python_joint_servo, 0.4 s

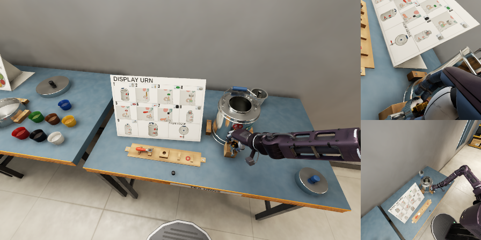R joints 93 46 -141 104 -10 -17 101, 489 -160 97, 13 3 -99, 75 65 12, 37, tips 13 14 105, 20 64 106, 5 64 106, -9 34 53, -18 33 49. Torso joints 762. Base. Camera 125 9 677, 62 10 -78, 15 -99 0
arm.servo_j([1.619, 0.810, -2.466, 1.807, -0.174, -0.295, 1.758])
arm.gripper.move(0.037)
arm.move_thumb(0.013, 0.014, 0.105)
arm.move_index(0.020, 0.064, 0.106)
arm.move_middle(0.005, 0.064, 0.106)
arm.move_ring(-0.009, 0.034, 0.053)
arm.move_little(-0.018, 0.033, 0.049)
torso.move(0.762)
base.move(0.000, 0.000, 0.000)

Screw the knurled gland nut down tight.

arm.servo_j([1.473, 0.757, -2.207, 1.340, -0.427, 0.687, 1.324])
arm.gripper.move(0.036)
arm.move_thumb(0.013, 0.015, 0.105)
arm.move_ring(-0.009, 0.033, 0.055)
arm.move_little(-0.017, 0.033, 0.050)
